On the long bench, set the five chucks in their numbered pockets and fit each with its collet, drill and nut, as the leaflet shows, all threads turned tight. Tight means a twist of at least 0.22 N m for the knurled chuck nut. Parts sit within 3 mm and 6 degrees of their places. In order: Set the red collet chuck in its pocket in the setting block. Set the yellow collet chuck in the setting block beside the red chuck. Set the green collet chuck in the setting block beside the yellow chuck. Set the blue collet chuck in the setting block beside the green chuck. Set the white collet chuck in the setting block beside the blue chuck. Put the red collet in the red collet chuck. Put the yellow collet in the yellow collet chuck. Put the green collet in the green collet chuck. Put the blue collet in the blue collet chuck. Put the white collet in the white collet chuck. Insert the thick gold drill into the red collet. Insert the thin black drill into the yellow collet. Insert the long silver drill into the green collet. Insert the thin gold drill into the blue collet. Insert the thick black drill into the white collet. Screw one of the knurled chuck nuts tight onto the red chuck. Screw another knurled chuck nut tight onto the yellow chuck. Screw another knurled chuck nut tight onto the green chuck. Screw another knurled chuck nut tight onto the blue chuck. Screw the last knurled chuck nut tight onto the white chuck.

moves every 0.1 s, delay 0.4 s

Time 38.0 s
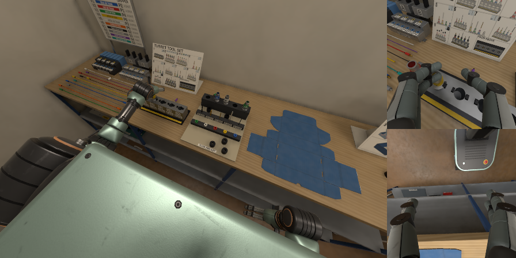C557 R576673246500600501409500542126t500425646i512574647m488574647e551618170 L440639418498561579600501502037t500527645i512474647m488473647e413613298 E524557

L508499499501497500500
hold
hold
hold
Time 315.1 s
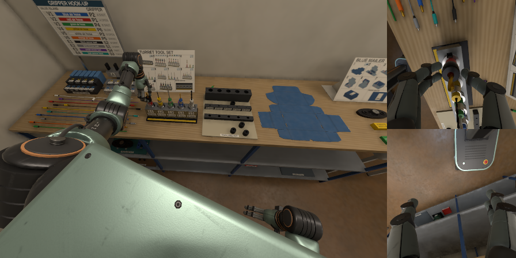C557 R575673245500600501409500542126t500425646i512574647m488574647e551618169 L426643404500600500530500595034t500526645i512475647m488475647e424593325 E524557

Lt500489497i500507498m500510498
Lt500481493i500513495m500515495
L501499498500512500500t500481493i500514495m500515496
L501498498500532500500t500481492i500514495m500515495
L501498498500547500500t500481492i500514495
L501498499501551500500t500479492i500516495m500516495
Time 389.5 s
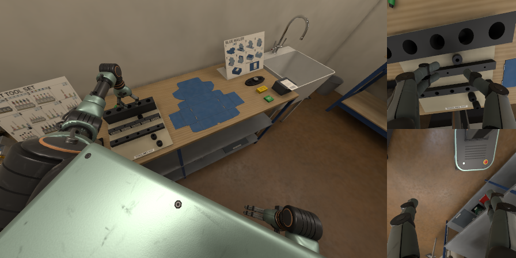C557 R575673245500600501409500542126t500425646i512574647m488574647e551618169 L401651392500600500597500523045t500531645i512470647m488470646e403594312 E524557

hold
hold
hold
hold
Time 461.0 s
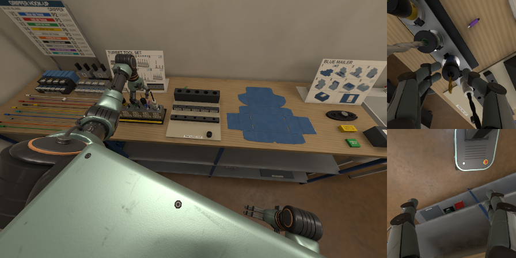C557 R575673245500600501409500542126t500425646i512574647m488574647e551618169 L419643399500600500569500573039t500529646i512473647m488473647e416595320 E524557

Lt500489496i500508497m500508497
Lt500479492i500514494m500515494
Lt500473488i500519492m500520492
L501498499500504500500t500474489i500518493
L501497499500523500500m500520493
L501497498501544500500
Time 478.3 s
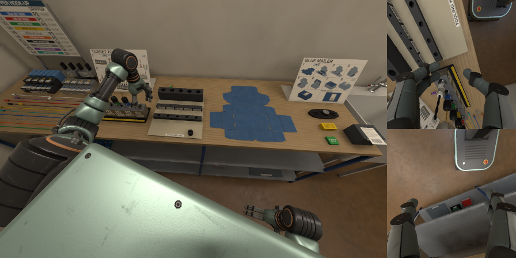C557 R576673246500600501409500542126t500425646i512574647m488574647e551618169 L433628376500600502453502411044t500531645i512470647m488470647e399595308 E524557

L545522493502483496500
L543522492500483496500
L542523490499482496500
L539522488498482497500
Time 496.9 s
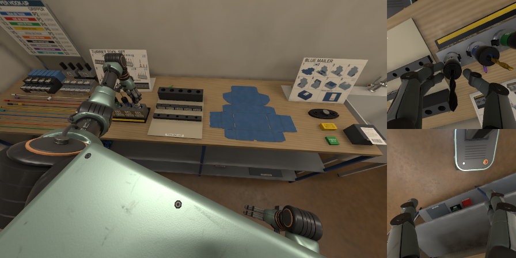C557 R575673245500600501409500542126t500425646i512574647m488574647e551618169 L407643401500600500409500542034t500530645i512478646m488478647e412590321 E524557

L501499499501446500500
L500499499500447500500
L501498499500447500500t500499500
L501498499500447500500
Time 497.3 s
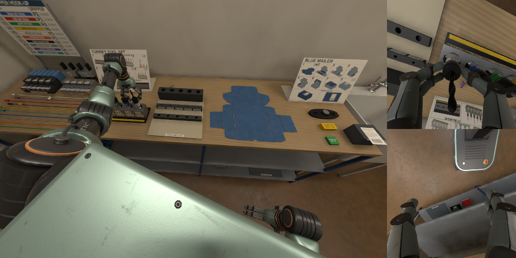C557 R575673245500600501409500542126t500425646i512574647m488574647e551618169 L406643401500600500406500467032t500527645i512478646m488478647e412590321 E524557

L501499499500446500500
L501499499500446500500
L501498499501446500500
L500498499501446500500
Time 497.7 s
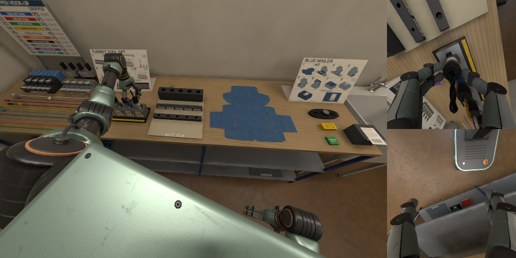C557 R575673245500600501409500542126t500425646i512574647m488574647e551618169 L406643401500600500456500410032t500528645i512479646m488478647e412590322 E524557

L499498499500446500500t500498499
L500499499500446500500
L501499499500446500500
L500498499501446500500
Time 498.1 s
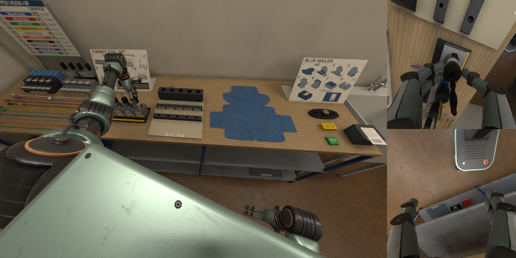C557 R575673245500600501409500542126t500425646i512574647m488574647e551618169 L406643401500600500532500405032t500527645i512479646m488478647e412590322 E524557

L500498499500447500500
L500498498500446500500m500501499
L500499498500445500500
L500499498500447500500t500501500m500502499
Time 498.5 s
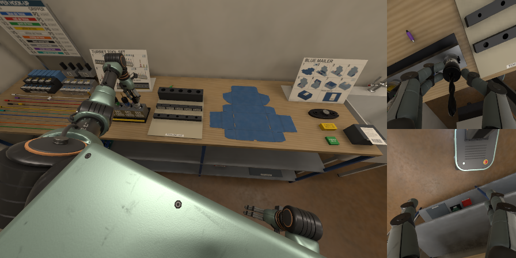C557 R575673245500600501409500542126t500425646i512574647m488574647e551618169 L406643401500600500590500456031t500526644i512479646m488477647e412590322 E524557

L500498499500446500500m500502499
L501498499500449500500
L501498498501468500500m500503499
L501499498501487500500
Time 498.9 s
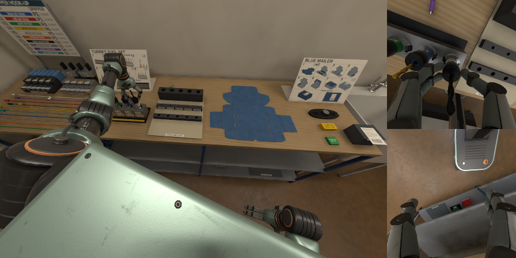C557 R575673245500600501409500542126t500425646i512574647m488574647e551618169 L406643401500600500595500531031t500526644i512479646m488477647e412590322 E524557

hold
Lm500504499
Lm500504500
hold
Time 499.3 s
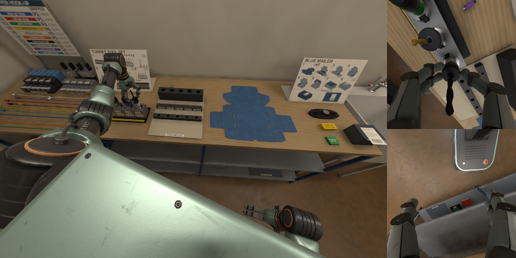C557 R575673245500600501409500542126t500425646i512574647m488574647e551618169 L406643401500600500556500583032t500527644i512479646m488476646e412590322 E524557

Lt500497501i500504500m500499500
Li500499500m500499500
Lm500499500
Lt500498499i500503499m500504499
Lt500489496i500512497m500512497
Lt500484494i500516495m500516495
L501498499500512500500t500483494i500515495
L502498499500532500500t500481493i500515495m500516495
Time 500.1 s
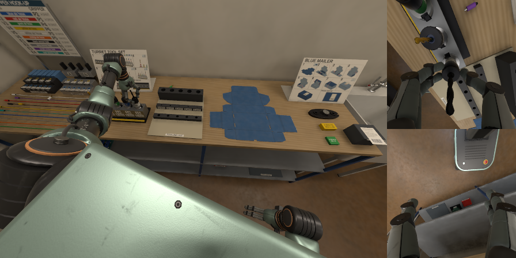C557 R576673245500600501409500542126t500425646i512574647m488574647e551618169 L406643401500600500555500584031t500525645i512478646m488476647e412590321 E524557

L502498499500548500500t500485495i500512496m500513496
L502498499500553500500
L501498499500554500500
L501498498501553500500t500483493i500514495m500515495
L501498498501553500500t500484494i500513495m500514495
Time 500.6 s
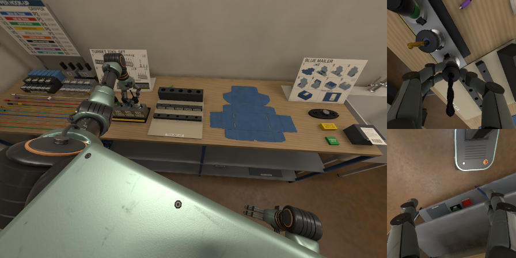C557 R576673245500600501409500542126t500425646i512574647m488574647e551618169 L406643401500600500571500570026t500523644i512481646m488478646e412590322 E524557

L500498498500553501500t500485495i500512496m500513496
L500498499500553501500
L500498499500554500500
L500498499500554500500t500482493i500513495m500515495
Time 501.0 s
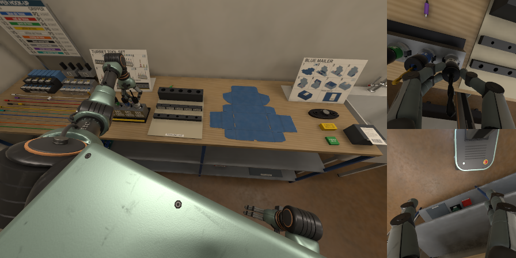C557 R575673245500600501409500542126t500425646i512574647m488574647e551618169 L406643401500600500600500501026t500523644i512481646m488478646e412590322 E524557

L500498499500553500500t500480492i500515495m500516495
L500498499501554500500t500477491i500517494m500518494
L499498499501554500500i500516494
L499498499501553500500t500477490
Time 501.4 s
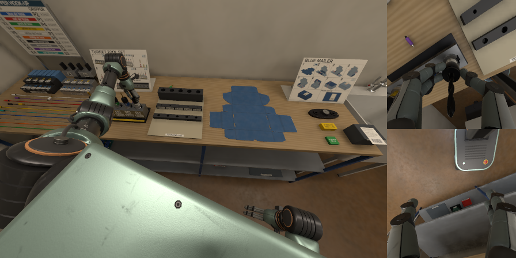C557 R575673245500600501409500542126t500425646i512574647m488574647e551618169 L406643401500600500572500430026t500523645i512482646m488478646e412590322 E524557

L500499499500553500500m500518493
L500499499500554500500
L500499500501554500500
L499499500501554500500
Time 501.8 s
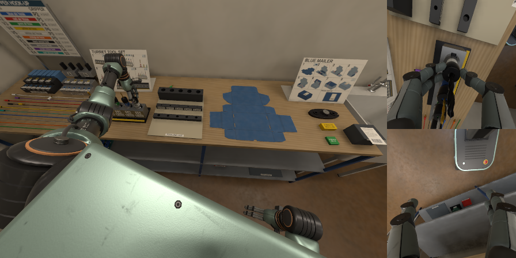C557 R575673245500600501409500542126t500425646i512574647m488574647e551618169 L406643401500600500502500400025t500523645i512482646m488479646e412590321 E524557

L500499500501554500500
L500499500500554500500
L500499500500554500500
L500499500501553500500
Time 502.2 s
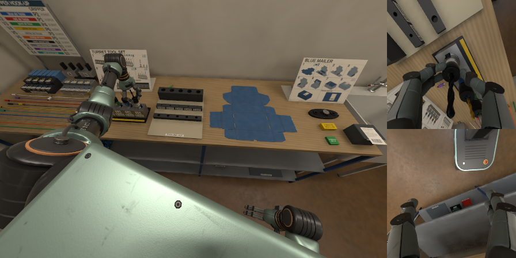C557 R575673246500600501409500542126t500425646i512574647m488574647e551618170 L406643401500600500432500427025t500523644i512482646m488479646e412590322 E524557

L500499500501553500500
L500499500501554500500
L501499500500554500500
L501499500501554501500
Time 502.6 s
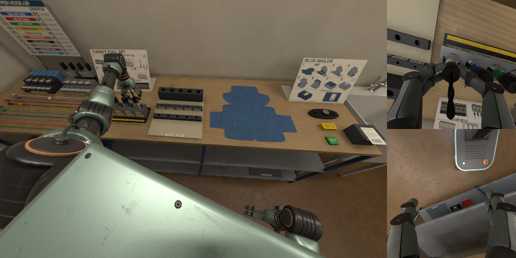C557 R575673246500600501409500542126t500425646i512574647m488574647e551618170 L406643401500600499400500497025t500523644i512482646m488479646e412590322 E524557

L501499500501553500500
L501499500501543500500
L501499500500522500500
hold
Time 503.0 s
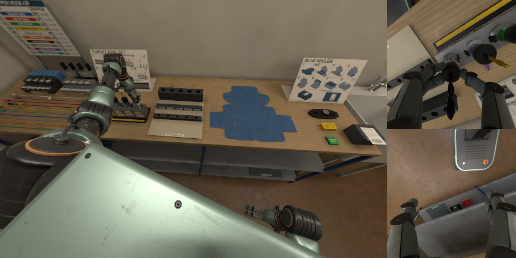C557 R575673246500600501409500542126t500425646i512574647m488574647e551618170 L406643401500600500426501568025t500523644i512482646m488478646e412590322 E524557

hold
hold
L501498499501499500500t500489496i500508497m500510497
Lt500501500i500501500m500501500
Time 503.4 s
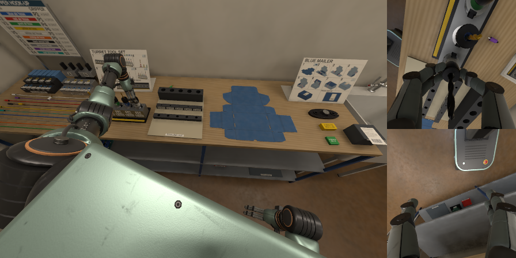C557 R576673246500600501409500542126t500425646i512574647m488574647e551618170 L406643401500600500475500597025t500523644i512482646m488478646e412590322 E524557

Lt500501500i500499500m500499500
L501499499501496500500t500502500i500498500m500498500
L502499499500478500500t500503500i500497500m500497500
L502499499500459500500
L502498499500448500500t500501500
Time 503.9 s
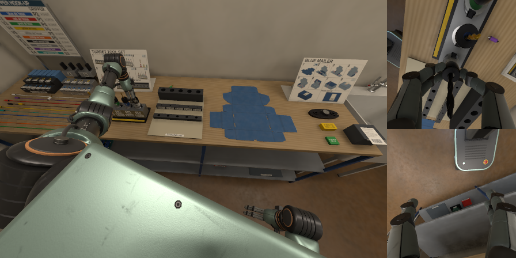C557 R576673246500600501409500542126t500425646i512574647m488574647e551618169 L406643401500600500475500597027t500524644i512481646m488478646e412590322 E524557

L500498498500446500500t500499500
L500498498500447500500
L500499498500447500500i500501499
L501499499500447500500
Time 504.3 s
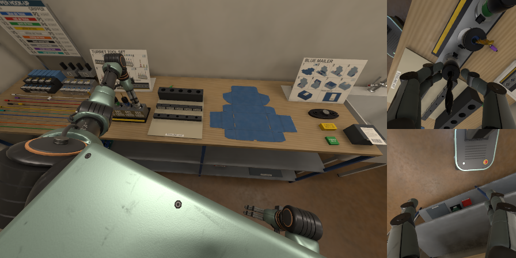C557 R576673246500600501409500542126t500425646i512574647m488574647e551618170 L406643401500600500448500585034t500527645i512477646m488474647e412590322 E524557

L501499499500446500500
L501498499500446500500
L501498498500446500500
L501498498501447500500
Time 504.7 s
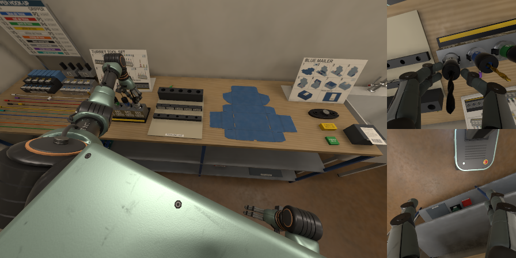C557 R575673245500600501409500542126t500425646i512574647m488574647e551618169 L406643401500600500403500524034t500526645i512477646m488474647e412590321 E524557

L501499499500446500500
L501498499500446500500
L502498499500446500500t500498499
L501498499500447500500
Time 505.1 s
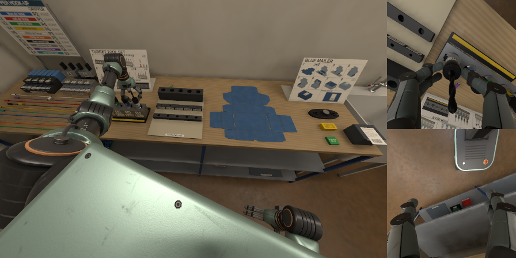C557 R575673245500600501409500542126t500425646i512574647m488574647e551618169 L406643401500600500414500449034t500527645i512477645m488474647e412590321 E524557

L501499499500447500500
L501499500500446500500
L501499500501446500500
L500498500501447500500
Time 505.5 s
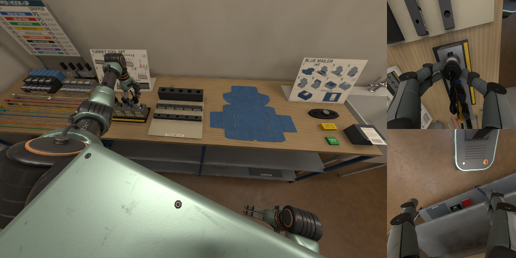C557 R575673245500600501409500542126t500425646i512574647m488574647e551618169 L406643401500600500475500403034t500527645i512477645m488474647e412590322 E524557

L499498499500445500500t500498500
L499498499500447500500t500497500
L500498499500446500500
L500499499500446500500
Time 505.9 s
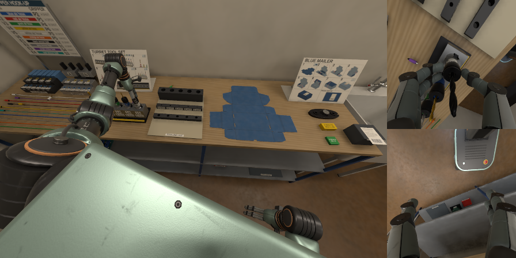C557 R575673245500600501409500542126t500425646i512574647m488574647e551618169 L407643401500600500549500413034t500526644i512477645m488474647e412590322 E524557

L499499498500447500500
L499499498500447500500t500499499
L499498498500445500500
L500498498500446500500
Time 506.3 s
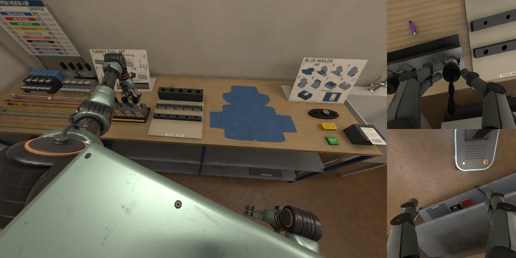C557 R575673245500600501409500542126t500425646i512574647m488574647e551618169 L406643401500600500596500474032t500525644i512477645m488474647e412590322 E524557

L500498498500449500500
L500499498500468500500t500501500
L501499498500488500500t500501500
hold
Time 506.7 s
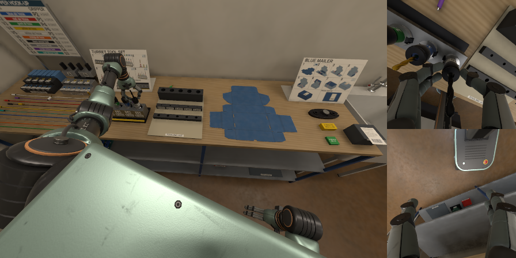C557 R575673245500600501409500542126t500425646i512574647m488574647e551618169 L406643401500600500588500548032t500525644i512477645m488474647e412590322 E524557

Lt500501501i500499501m500499500
Lt500499502i500502501m500504500
Li500503501m500505500
Lt500497501i500504501m500505500
